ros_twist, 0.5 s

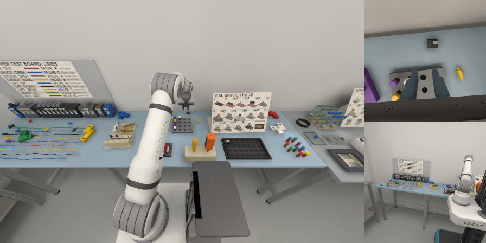R -105 -679 113, 0 -22 -98, -100 1 0, 26. Base. Head -90 46. Camera -77 69 738, 0 -70 -72, -100 0 0

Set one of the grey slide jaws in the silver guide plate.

twist: {linear: {x: -0.046, y: -0.067, z: -0.028}, angular: {x: -0.07, y: -0.01, z: 0.00}}
gripper: {position: 0.026}
cmd_vel: {linear: {x: 0.000, y: 0.000}, angular: {z: 0.000}}
head: {pan: 0.00, tilt: 0.00}
